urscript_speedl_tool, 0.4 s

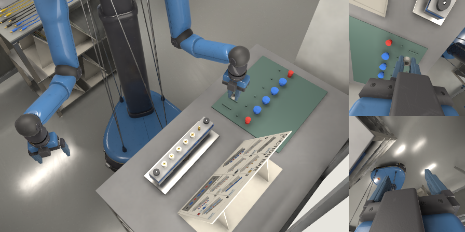R -500 1063 516, 0 100 0, -96 0 -27, 94. L 205 1056 774, 4 100 -3, -85 5 52, 19. Base. Camera 1207, -3 84 54, 100 4 0

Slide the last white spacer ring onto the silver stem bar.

speedl(in_tool([0.000, 0.000, 0.000, 0.00, 0.00, 0.00]), a=5) # right
rq_move(0) # right
speedl(in_tool([0.218, 0.073, 0.001, -0.02, 0.01, 0.23]), a=5) # left
rq_move(216) # left
set_base([0.000, 0.000, 0.000])
